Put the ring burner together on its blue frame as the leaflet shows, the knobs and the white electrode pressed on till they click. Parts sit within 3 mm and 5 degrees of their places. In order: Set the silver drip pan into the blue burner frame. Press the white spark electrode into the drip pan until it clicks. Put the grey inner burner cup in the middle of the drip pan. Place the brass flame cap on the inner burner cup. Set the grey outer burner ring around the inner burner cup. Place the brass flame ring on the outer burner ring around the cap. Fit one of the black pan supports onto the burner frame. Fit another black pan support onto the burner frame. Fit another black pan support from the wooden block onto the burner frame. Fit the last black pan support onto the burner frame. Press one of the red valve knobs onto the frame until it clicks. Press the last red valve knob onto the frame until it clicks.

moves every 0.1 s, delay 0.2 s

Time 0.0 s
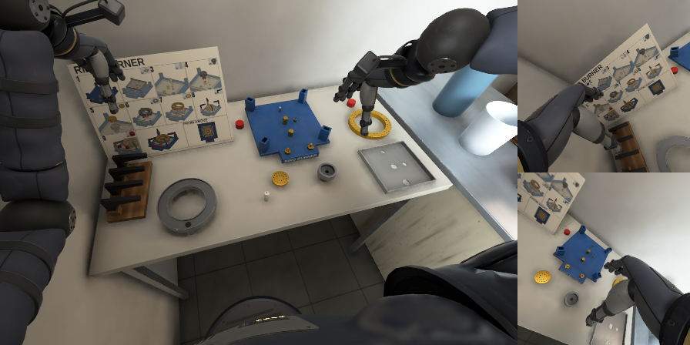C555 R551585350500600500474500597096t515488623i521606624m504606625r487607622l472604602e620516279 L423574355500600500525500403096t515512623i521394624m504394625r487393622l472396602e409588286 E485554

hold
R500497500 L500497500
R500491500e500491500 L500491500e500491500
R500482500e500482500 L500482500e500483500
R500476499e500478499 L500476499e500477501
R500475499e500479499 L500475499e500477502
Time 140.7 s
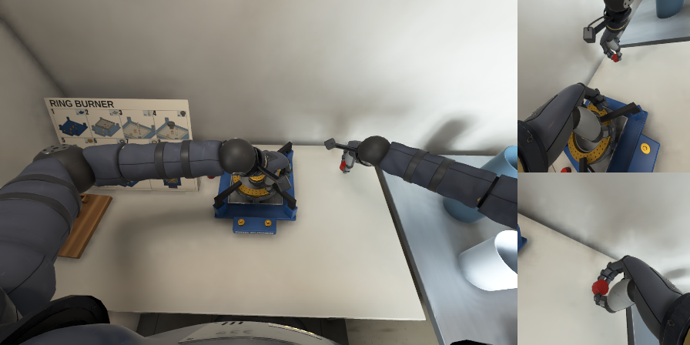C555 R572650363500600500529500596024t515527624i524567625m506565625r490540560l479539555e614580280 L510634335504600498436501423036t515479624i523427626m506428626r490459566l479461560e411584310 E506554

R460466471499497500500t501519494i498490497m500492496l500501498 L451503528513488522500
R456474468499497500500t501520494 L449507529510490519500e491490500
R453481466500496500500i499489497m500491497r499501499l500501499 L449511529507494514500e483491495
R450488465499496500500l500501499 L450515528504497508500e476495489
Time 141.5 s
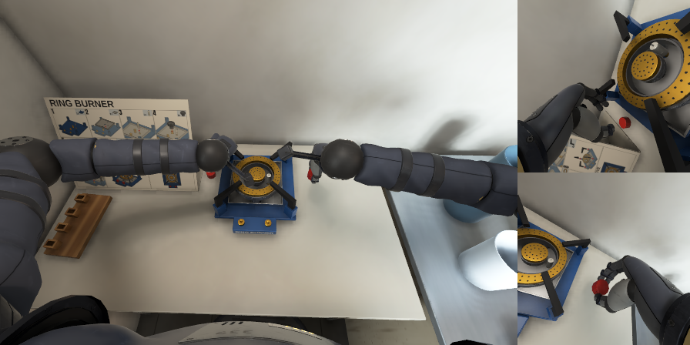C555 R535628336500600501519499598023t515528624i524566625m507565625r490542557l478541552e609576287 L466642361460589521455500411036t515479624i523427626m506428626r490459566l479461560e401577307 E506554

R455520467500496501500t502518495i498490498m499492497e462522514 L489525506
R461527471t502516495i498491497e465522509 L497515502
R470534477500498500500t501515496i499492498m500494498r500501500 L500506501
R480534485500498500500t501513497
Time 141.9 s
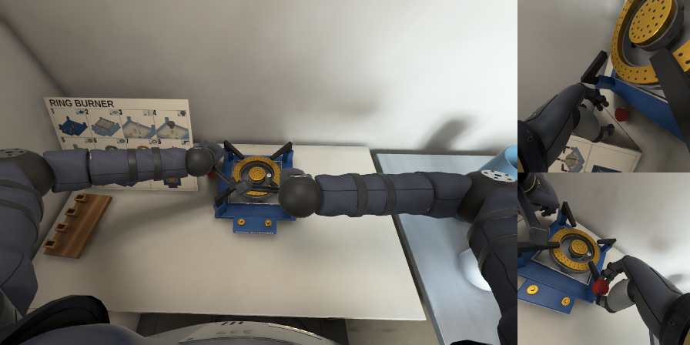C555 R514635321500600500514500599023t515528624i523566625m506565625r490542556l478542551e594584294 L458654365460589521455500411036t515479624i523427626m506428626r490459566l479461560e397580303 E506554

R490527492
R497517497
hold
hold
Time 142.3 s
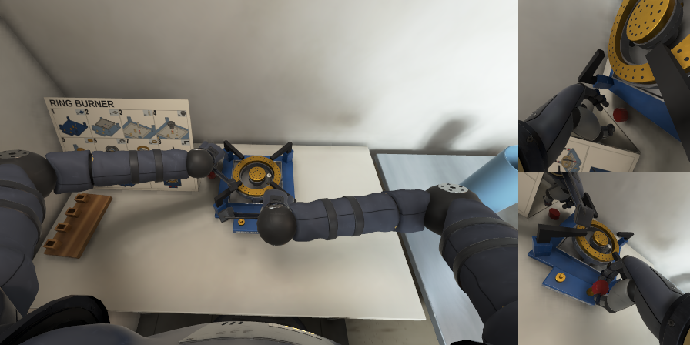C555 R506648316500600500513500599024t515527624i523566625m506565625r490543556l478542551e584594294 L458655366460589521455500411036t515479624i523427626m506428626r490459566l479461560e397581303 E506554

hold
hold
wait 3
R500504500
R500508499
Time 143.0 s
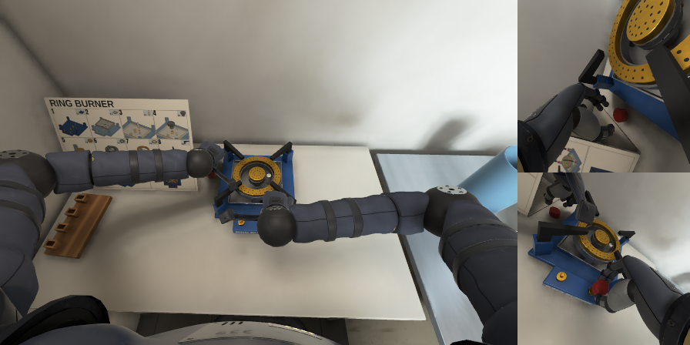C555 R506649316500600500513500599024t515527624i523566625m506565625r490543556l478542551e584595293 L458655365460589521455500411036t515479624i523427626m506428626r490459566l479461560e397581303 E506554

R500508499499500500500
R500506499e499499501
R500506500
R500507500
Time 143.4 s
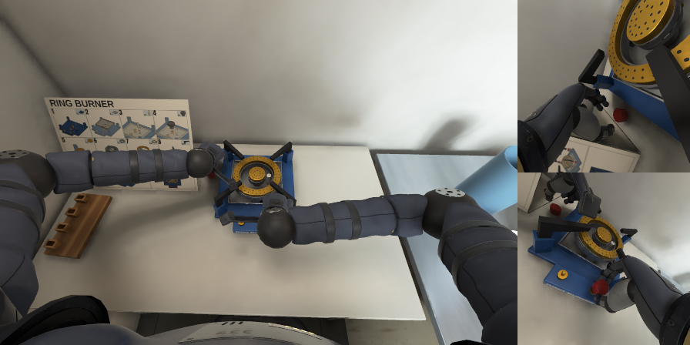C555 R506652316500600500513500599024t515527624i523566625m506565625r490543556l478542551e584596293 L458655366460589521455500411036t515479624i523427626m506428626r490459566l479461560e397581303 E506554

hold
hold
hold
R500500500t502525491i498487496m500490496r500499501l501500501
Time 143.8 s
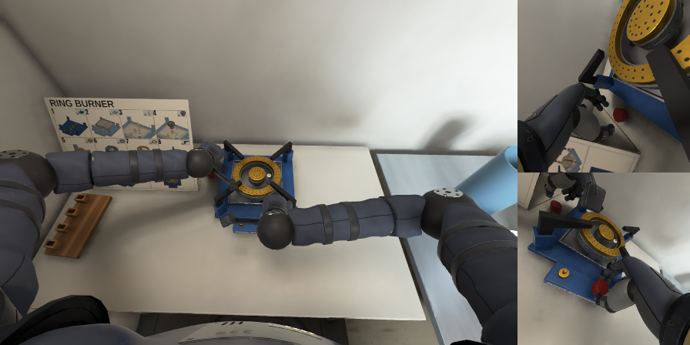C555 R506654316500600500513500599024t515527624i523566625m506565625r490543556l478542551e584596293 L458655365460589521455500411036t515479624i523427626m506428626r490459566l479461560e397581303 E506554

R500501500t504539482i497479492m499482492
R500506500t505544477i497476490m499479490
R500512500t506544477i497475490r500501499
R501516500t507546475i497474490m500478490l500500499
R501520500t509550469i497473489m499475487
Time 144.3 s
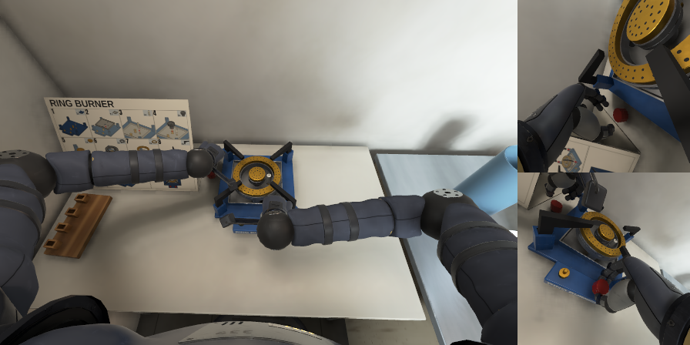C555 R506655316499600500513500599021t514529624i523566625m505564625r490542557l478542552e584596292 L458655366460589521455500411036t515479624i523427626m506428626r490459566l479461560e397581303 E506554

R500519499t512554463i496470486m498473485
Rt514556460i498469485m496473485
Rt516556461
Ri496469486
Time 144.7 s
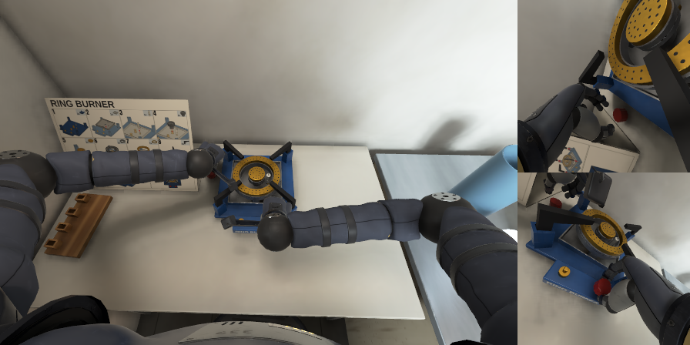C554 R506658317499600501513499599019t508529623i519565624m507562623r490543556l478542551e583598292 L457655366460589521455500411036t515479624i523427626m506428626r490459566l479461560e397581304 E506554

Rt516552465i495472487m499476487
R498505499t514547472i496475490m499479490
R498500499t513542478i497479492m499482492r499500499 L499501501
R497497500t511535484i495482494m501488495l500500499
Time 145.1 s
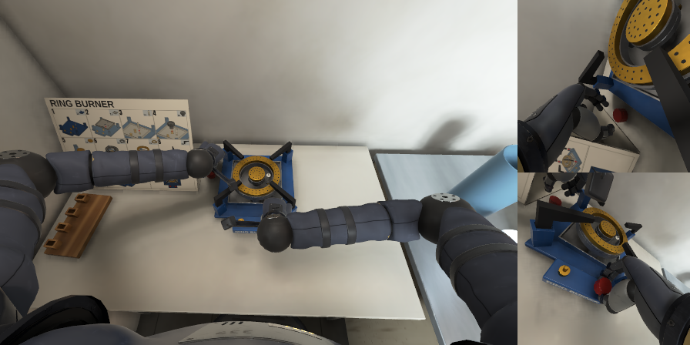C555 R506658317500600501513499599017t507531622i524564624m506561623r490543556l478542551e583598292 L457655366460589521455500411036t515479624i523427626m506428626r490459566l479461560e397581304 E506554

R496496501t508527489i493485495m502497499r500501498l500501498
R496496501t507519494i495488497m502500500r500501498
Rt506515496i497489497m501501500r500501499
Rm501500500r500500501l500500501
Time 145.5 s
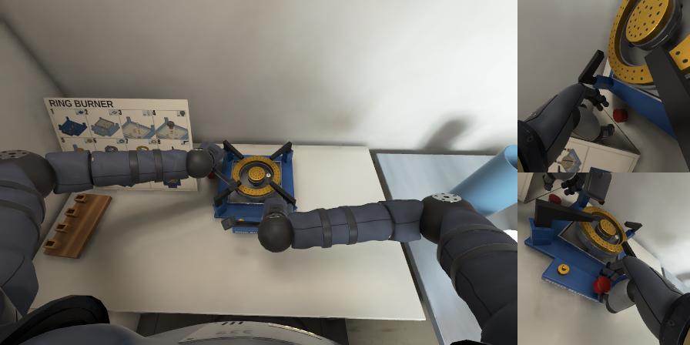C555 R507658315500600499513501599014t510532622i526566625m505556622r490543555l478542550e584598291 L457655365460589521455500411036t515479624i523427626m506428626r490459566l479461560e397581303 E506554

hold
Rt504512497i498491498 L499502500
Rt501504499i499497499m500499500r500500499l500500499 L499507500
R495498501t500499500i500501500m500501500 L499513500
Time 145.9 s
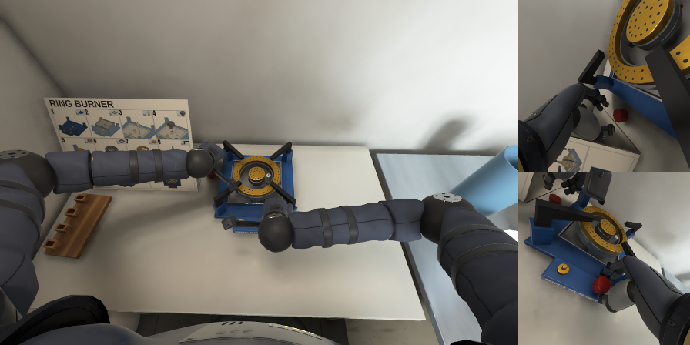C555 R507658315500600499513501599016t510532623i526567626m505558622r490544555l477543550e584598291 L457655365460589521455500411036t515479624i523427626m506428626r490459566l479461560e396581303 E506554

R495499501t500498500i500502500m500503500e497497503 L499517500
Rt500497500i500503500m500505500 L499519500
R495500501t500496500i500505500m500506501 L499516500
R496499501t503491500i499507499m501513502r500498504l501498503 L499510500
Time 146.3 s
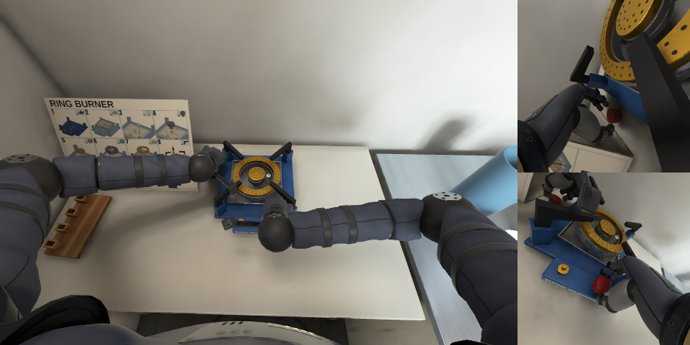C555 R507658316500600500513500599019t510529623i526569626m505558622r490543554l477543549e584597292 L457661365459589521455500411036t515479624i523427626m506428626r490459566l479461560e398583303 E506554

R497494500t504493501i498503500m501515503r500498507l501498505 L499505500
R498489500t504495501m502514502r500498506l501497507
R500488500i499498500m501504501r500499507l500499505 Li501500500
R501489501m501498500l500500502
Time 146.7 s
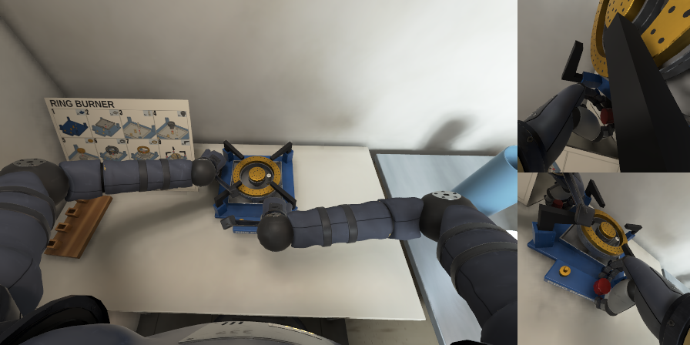C555 R506656316500600500513500599037t513522624i525575625m505573625r490541559l478541553e584597292 L458664366460589521454501411036t515479624i523428626m506428626r490459566l479461560e400586302 E506554

R500494501t501500500r500499505l501500502
Rm500498500r500500502l501500502
Rr500500502
R500500500l500500502
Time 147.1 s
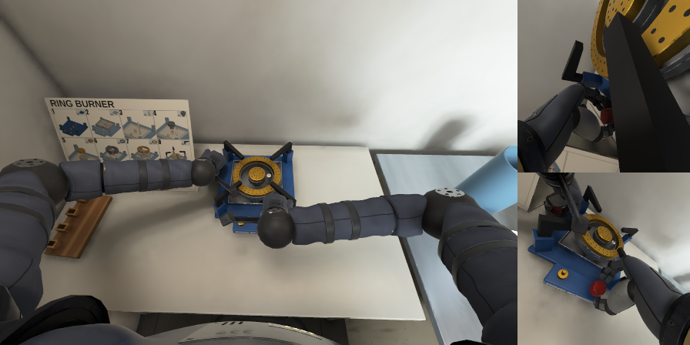C555 R506652316500600500513500599037t514521624i524573625m507573625r490540565l478540557e584596293 L458664366460589521454501411036t515479624i523428625m506428626r490459566l479461560e399586302 E506554

Lt500496500i501504500m500505500
Lt500495500i500505500m500506500
Rl500499501 Lt500495500m500506500
Lt500496500i500506500m500506500
Lt500501500i500506500m500501499
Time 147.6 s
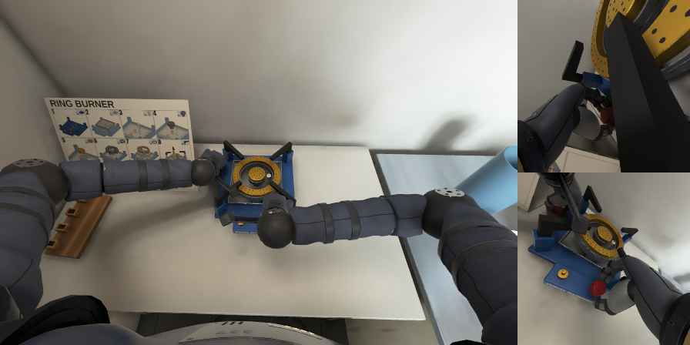C555 R506652316500600500513500599037t515521624i524573625m506573625r490540566l478540559e584596293 L458664366460589522455501411030t515476624i524430626m506432626r490459566l479461560e399586302 E506554

Li500506500
Lt500495499i500503499m500504498
Lt501486497i500505498m500508498r500500498l500499498
Lt502478494i499508497m500510497r500500497l500500497
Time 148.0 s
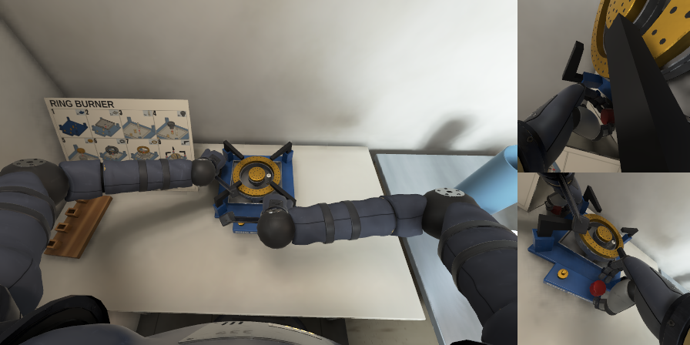C555 R506652316500600500513500599037t515521624i524573625m506573625r490540566l478539560e584596293 L458664366460589522455501411029t515477625i523433626m506434625r490459566l479461560e399586302 E506554

Lt502477493i499510497m500511496l501500497
R500498500 Lt502479494r500500497l501500497
R500490501 Lr500500497
R500480502 L499501499m500512496l500500498
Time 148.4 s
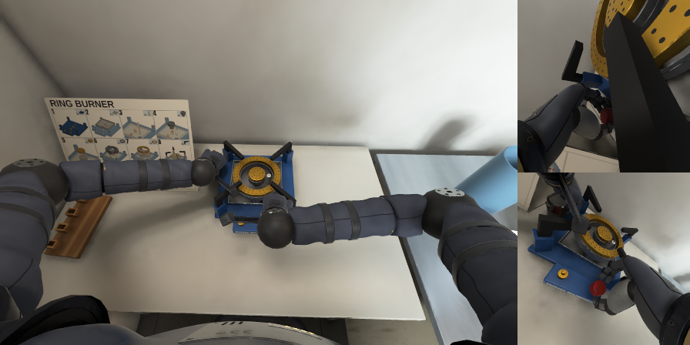C555 R506652316500600500513500599037t515521624i524573625m506573625r490540566l478539560e584596293 L458664366460589521455501411024t516473624i523434625m506435625r490460564l479461557e399586302 E506554

R500466505e500484511 L499491498t501480494r500500497l500500498
R500455509e500478514 L500478498499501500500
R500449515e499475514 L503461495499503500500t500486497i499506499m499509497r500500497l500499498e488478502
R500447520e499472514 L506450489500507500500r500499497l500499498e484473500
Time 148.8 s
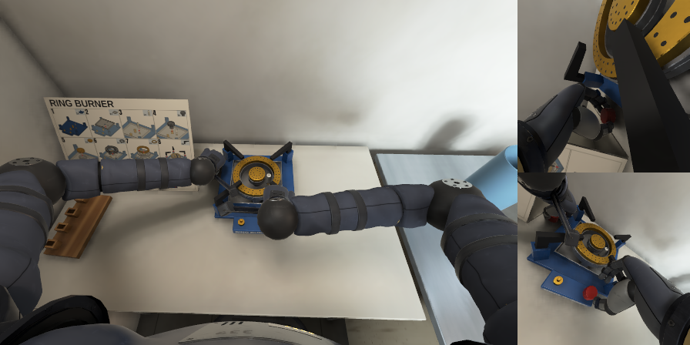C555 R506640317499600500513500599037t515521624i524573625m506573625r490540566l478539560e584592295 L457661365460589521454500411024t516474624i524434625m507435626r490460560l479461554e399585302 E506554

R501448526e499471513 L512447478500514501500t500485496i499507498m499510496e480472496
R501451530e499471512 L517450468500520501500t501482495i499508498l500499498e480474492
R501456532 L522460459499526500500t501480494i499509497m500511495r499499499e480479489
R501463531 L526470452499531500500t501479494m500512495l500499499e483482489
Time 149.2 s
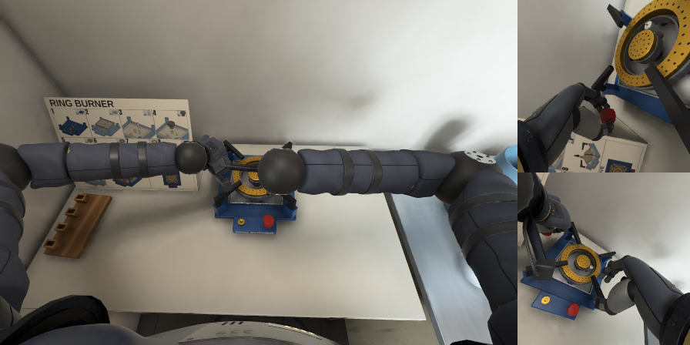C555 R507618327500600500513501599037t515521624i524573625m506573625r490540566l478539560e584580301 L462640358463589527440500420025t515474624i524434625m506435626r491459557l479460552e392574302 E506554

R501474524 L528483448499533500500r499499499e486487490
R501484516 L529496447499534500500r500499499e491495492
R500493508 L529511448499534500500e495501496
L527523451499533499500e501507499
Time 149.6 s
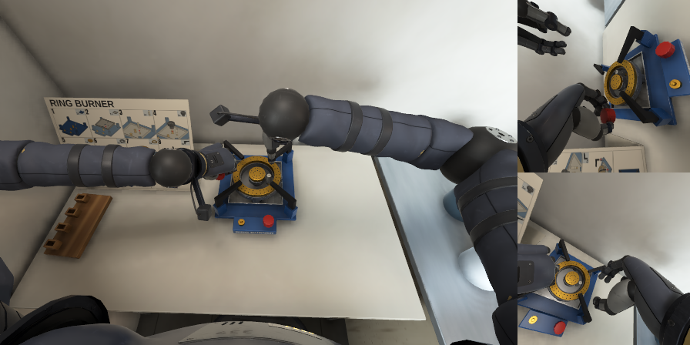C555 R507603339500600499513501599037t515521624i524573625m506573625r490540566l478539560e584570305 L473629337479589541411500455024t515474624i524435625m506435625r490458556l478459551e384566297 E506554

L521534461500526499500e506515501
L515541473500518500500
L509536485499510500500t501483495i499507498m500510495r500499500
L503525494499504499500t501481494m500511495
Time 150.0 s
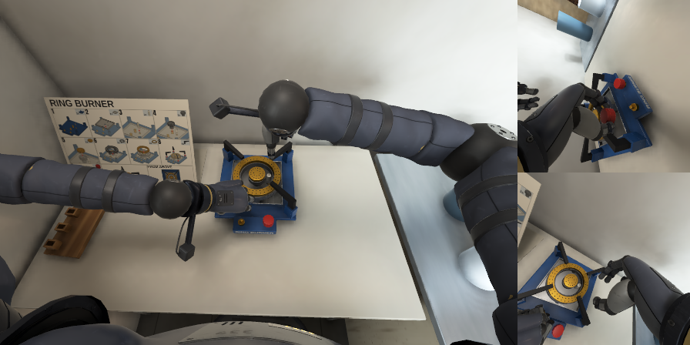C555 R507602341500600500513501599037t515521624i524573625m506573625r490540566l478539560e583568305 L484640319498589546400500497024t515474624i524435625m506435625r490458556l478459551e384569296 E506554

R501500500 L501513497t501482496m500510496
L500504499t500485497i499505499m500509497
R500500500
hold
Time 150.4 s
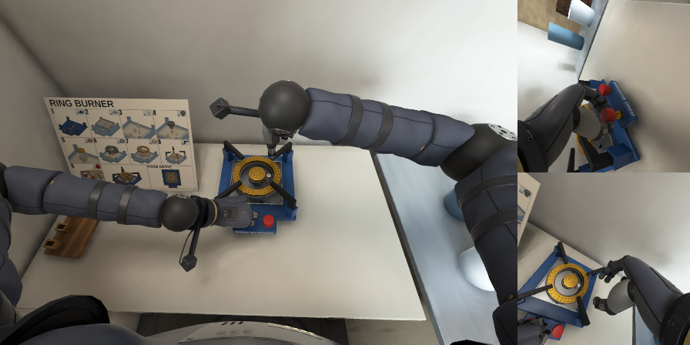C555 R507602341500600500513500599037t515521624i524573625m506573625r490540566l478539560e583568305 L486649316502589545400500503024t515474624i524435625m506435625r490457556l478459551e387576296 E506554

L500500500t501485496
hold
hold
L501503501
L502506502501500501500
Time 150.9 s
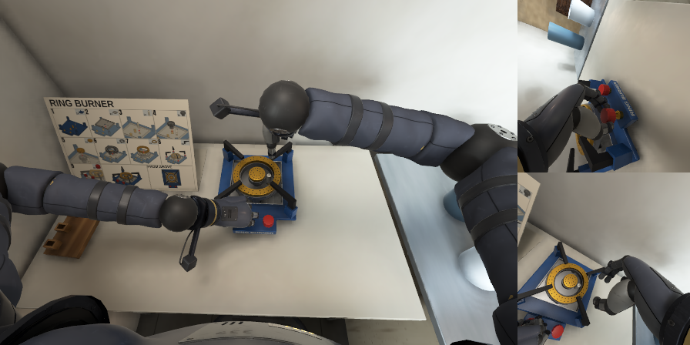C555 R507602341500600500513500599037t515521624i524573625m506573625r490540566l478539560e583568305 L486649316502589545400500503025t516474625i524434625m507435626r490457556l478459551e387576296 E506554

L501506501
L501506500
L500507500
L500506500m499510496
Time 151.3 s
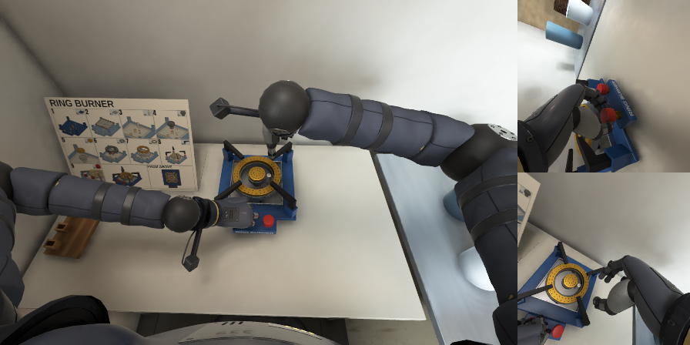C555 R507602341500600500513500599037t515521624i524573625m506573625r490540566l478539560e583568305 L486651316501589546400499503025t516474625i524434625m507435626r490457556l478459551e388577296 E506554

L500503500
hold
hold
Lt502474491i498511496m500515493r500501501l500500501
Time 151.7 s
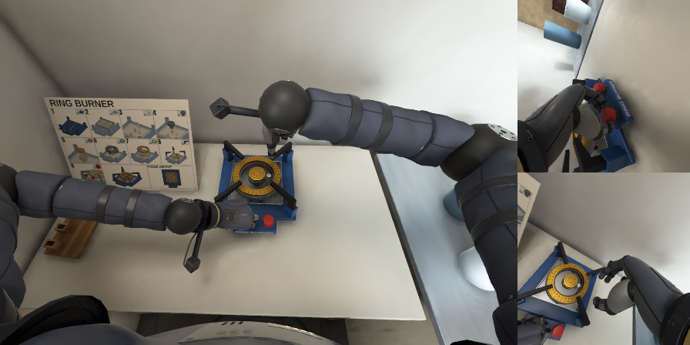C555 R507602341500600500513500599037t515521624i524573625m506573625r490540566l478539560e583568305 L487653316501589546400499503025t516474625i524434625m506435626r490457556l478459551e388579296 E506554

L500501500t504460482i497519493m499522489
L500507500t505455478i496522492m499525487
L500513500t505455477m499525487r500499499
L500517500t506450471i497524490m500526485l500500499
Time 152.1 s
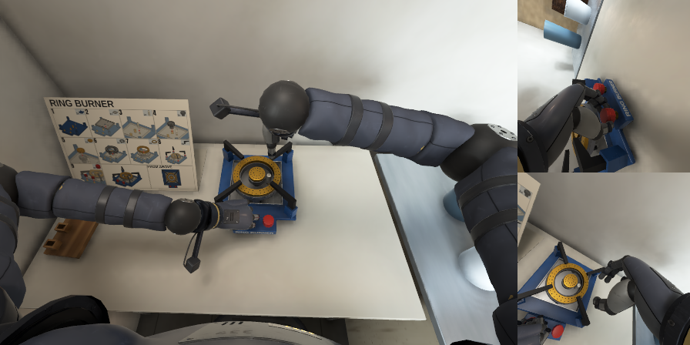C555 R507602341500600500513500599037t515521624i524573625m506573625r490540566l478539560e583568305 L487654316501589546400500503023t516473624i524435625m505436625r490458557l478459552e388579296 E506554

L499521502t508446466i497528488m501528485
L499520502t510442460i497529486m499530483
hold
hold
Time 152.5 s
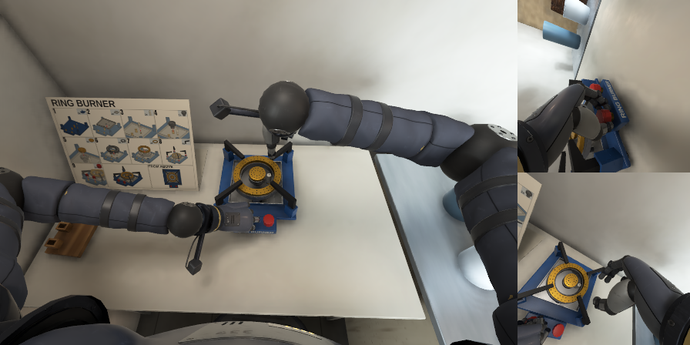C554 R507602341500600500513500599037t515521624i524573625m506573625r490540566l478539560e584569306 L487657317502588547400500503020t514474624i525440623m506438624r490457556l478458551e389582296 E506554

hold
L498506505499500501500t511443463i497523489m499527484
L498501505t510447470i498520491m499524487r499500499
L498498504t508453477i498517493m499521489l500499499
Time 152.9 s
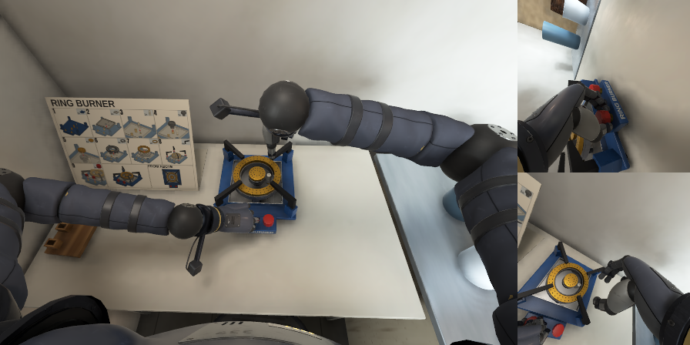C554 R507602341500600500513500599037t515521624i524573625m506573625r490540566l478539560e584569306 L487657316502588547400500503021t512475623i522441623m506438624r490457556l478459551e389582296 E506554

L499497504t506460483i496512495m500518492
L499497503t503468489i493508498m499515494
Lt502472491i495508497m497514495l501500500
Lt502475492i497509497m499514494
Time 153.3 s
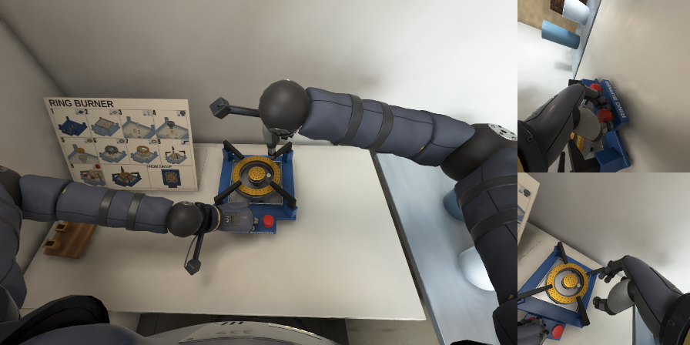C555 R507602341500600500513500599037t515521624i524573625m506573625r490540566l478539560e583568305 L487656315501589545400500504021t515473624i526440624m508436625r489457555l477458550e388581295 E506554

Lt502477493
Lt501483496i498507498m500511496
L500499504t500494499i499503499m499504499
Lt499500500i500499500m499499500
